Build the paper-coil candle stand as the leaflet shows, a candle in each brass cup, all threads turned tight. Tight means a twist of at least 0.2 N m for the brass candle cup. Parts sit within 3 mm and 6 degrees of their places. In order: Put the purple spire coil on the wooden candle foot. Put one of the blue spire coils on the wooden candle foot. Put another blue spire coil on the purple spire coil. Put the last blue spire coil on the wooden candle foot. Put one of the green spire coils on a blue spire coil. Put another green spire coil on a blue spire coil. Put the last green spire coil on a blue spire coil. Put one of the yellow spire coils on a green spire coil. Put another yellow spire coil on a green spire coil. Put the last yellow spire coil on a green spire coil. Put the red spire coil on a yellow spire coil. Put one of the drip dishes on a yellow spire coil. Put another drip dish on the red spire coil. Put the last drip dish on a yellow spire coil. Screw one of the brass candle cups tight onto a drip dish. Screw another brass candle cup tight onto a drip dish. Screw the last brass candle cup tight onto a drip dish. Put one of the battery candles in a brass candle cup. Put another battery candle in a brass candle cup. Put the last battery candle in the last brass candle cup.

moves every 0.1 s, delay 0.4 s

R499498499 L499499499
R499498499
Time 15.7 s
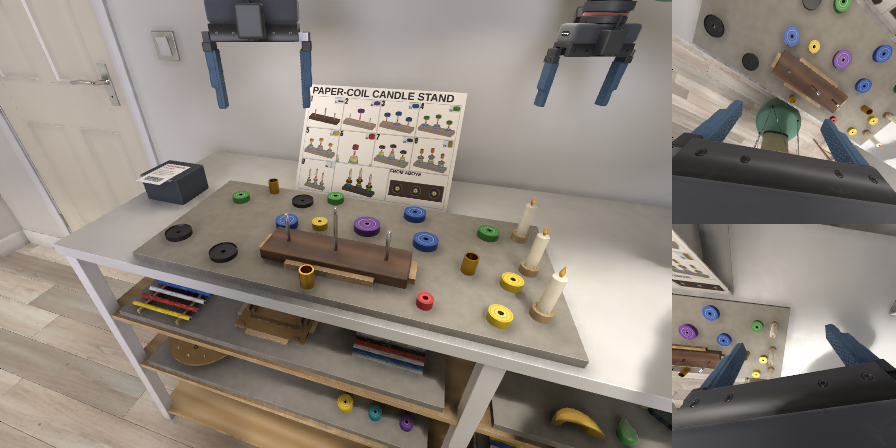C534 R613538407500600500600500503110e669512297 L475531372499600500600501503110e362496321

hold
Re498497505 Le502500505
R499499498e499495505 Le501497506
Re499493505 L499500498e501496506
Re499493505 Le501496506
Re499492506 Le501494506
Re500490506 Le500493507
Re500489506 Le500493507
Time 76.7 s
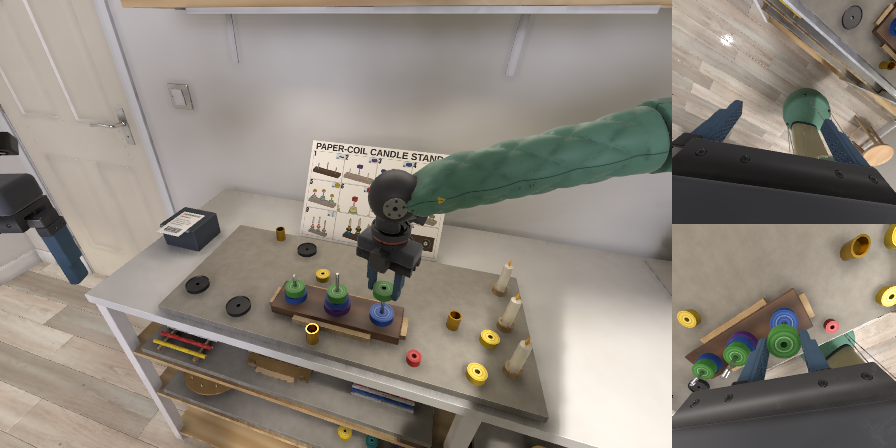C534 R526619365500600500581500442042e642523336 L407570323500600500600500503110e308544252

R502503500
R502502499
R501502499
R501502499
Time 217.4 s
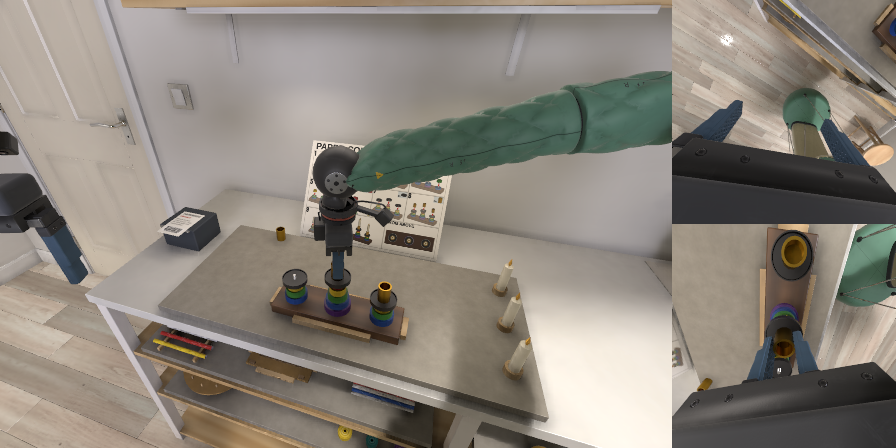C534 R502612373500600500492500400026e622522349 L407570323500600500600500503110e308544252

R501500499500550500500
R501500499499550500500e491491501
R501500499499550500500
R501500499500552500500
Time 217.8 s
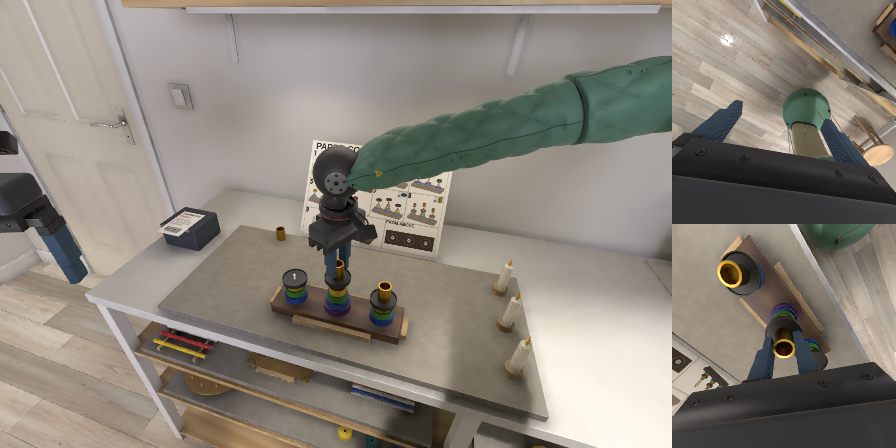C534 R502612373500600500425500434026e620518348 L407570323500600500600500503110e308543252

R501500499500551500500e490490500
R501500499500551500500
R501500499500550500500
R501500499500551500500e488488500
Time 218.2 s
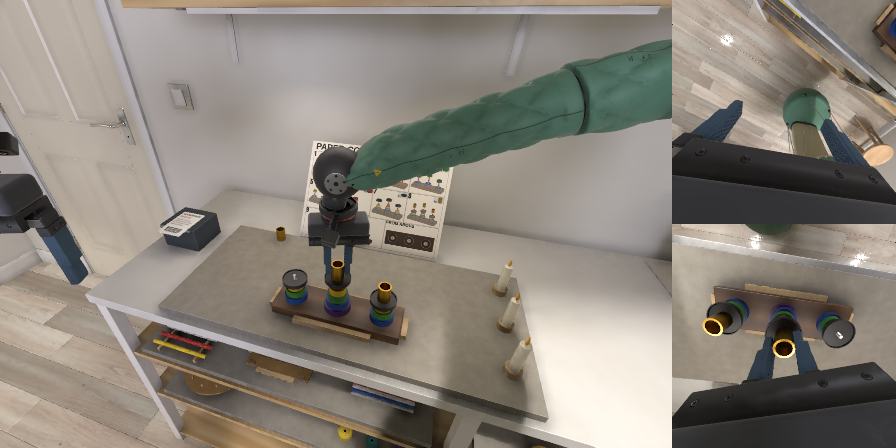C534 R502612373500600500400500494026e618512347 L407570323500600500600500503110e308544252

R501499500500551500500
R501499500500548500500
R501499499500531500500
hold
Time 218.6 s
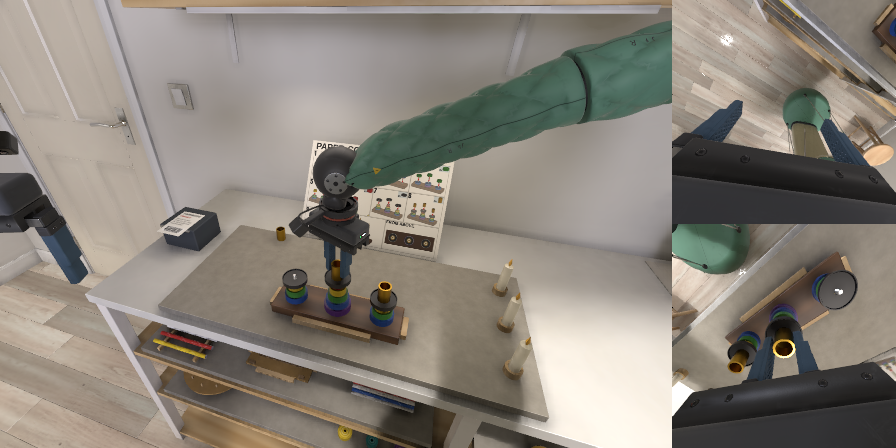C534 R502612373500600500431500572026e616507346 L407570323500600500600500503110e308543252

hold
hold
R501498499500501500517
hold
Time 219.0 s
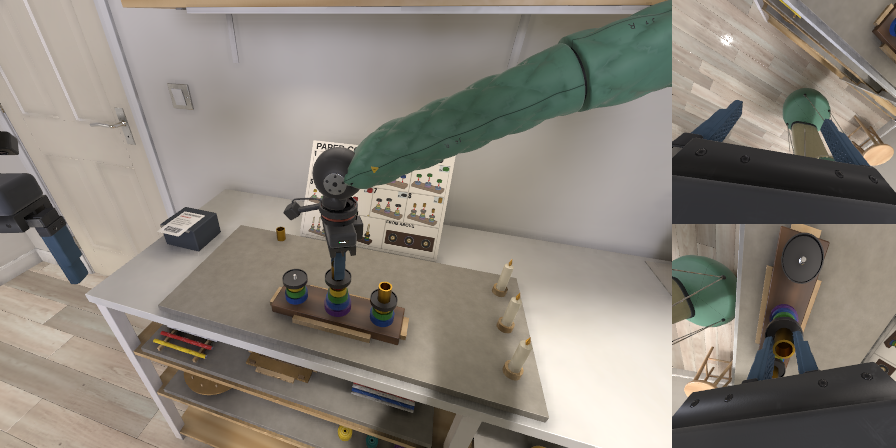C534 R503613373500600500487500599026e613501345 L407570323500600500600500503110e308543252

hold
hold
hold
hold
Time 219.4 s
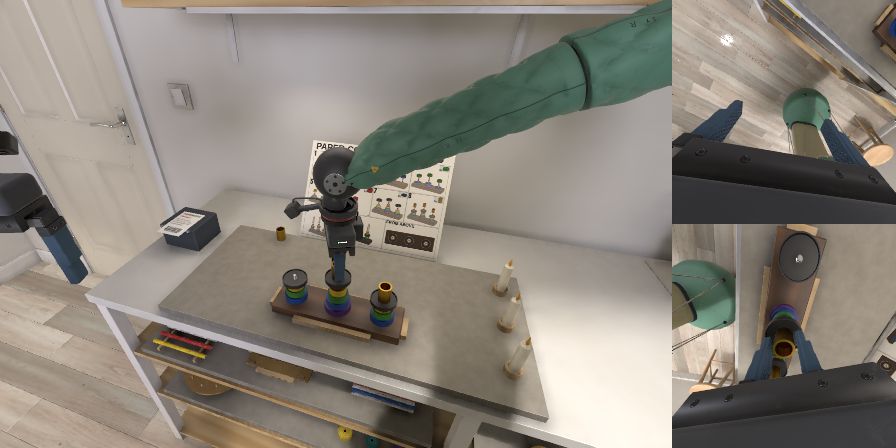C534 R503613373500600500488500599031e613501344 L407570323500600500600500503110e308543252

R501499499500477501500e499510505
R501499499500453501500
R501499499501445500500
R501499499501445500500e504519507
R501499499500445500500
R500497499500449500500e503516506
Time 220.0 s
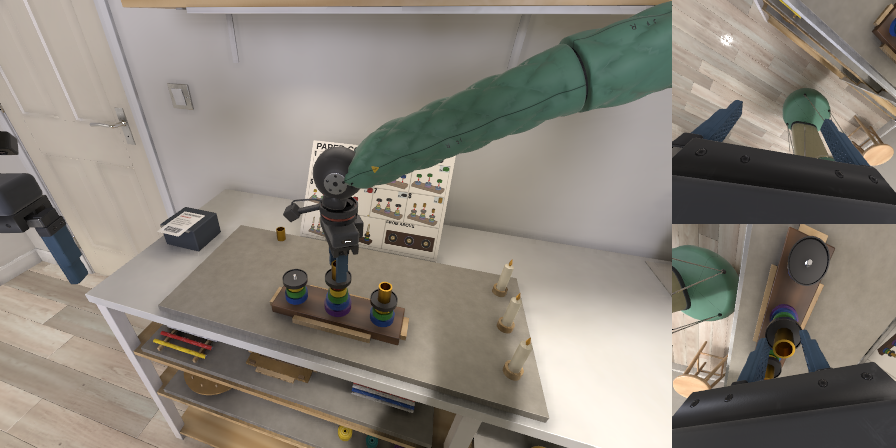C534 R503612373499600500466500594043e613502345 L407570323500600500600500503110e308544252

R501488499500461500500
R500477500500475500500
R496469508500483500500
R490468518501484500500
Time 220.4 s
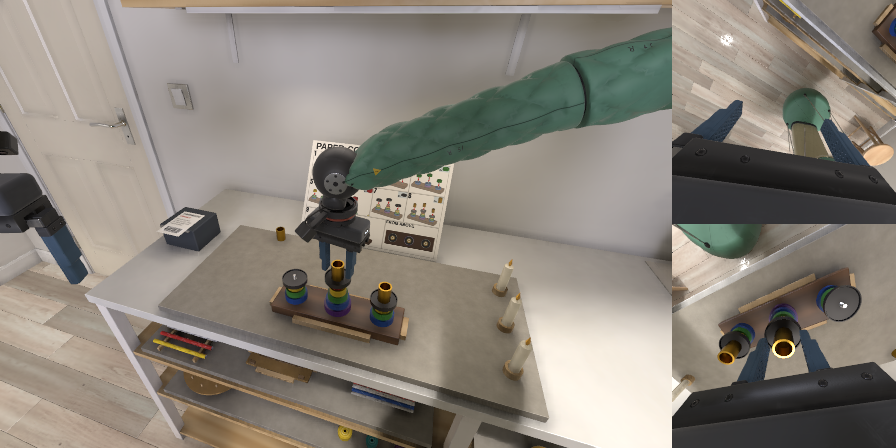C534 R502612373500600500407500538043e617509346 L407570323500600500600500503110e308543252

R483481529500483500500e479502511
R479498537500483500500e471512518
R476510541500483501500e468520521
R477516540500483501500
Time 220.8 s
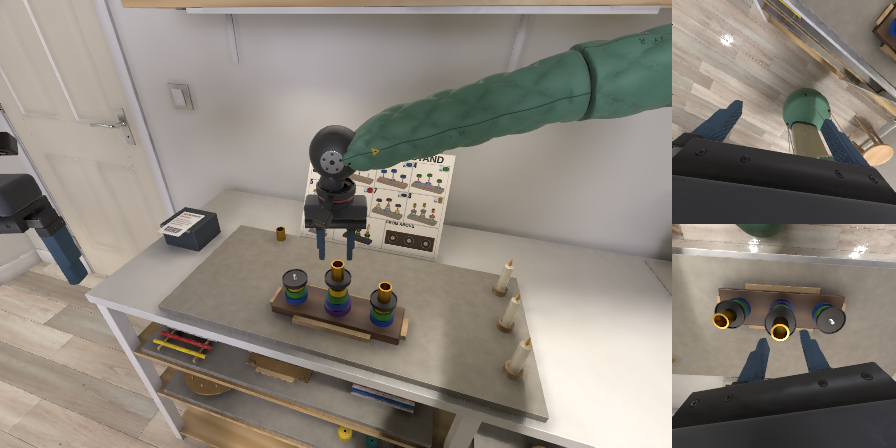C534 R501604375500600500400500503043e618510346 L407570323500600500600500503110e308544252

R479517538501484500500
R478516538501484500500
R477517539501483500500
R477518540501483501500
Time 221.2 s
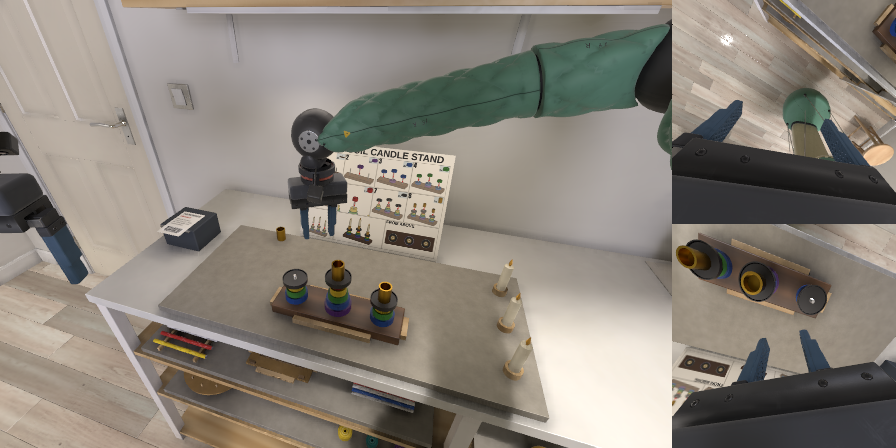C534 R491602392500600499403500474043e609512351 L407570323500600500600500503110e308543252

R477518540501483501500e461527516
R478517539501483500500e459526514
R478517539501483500500e457528513
R478518539501484500500
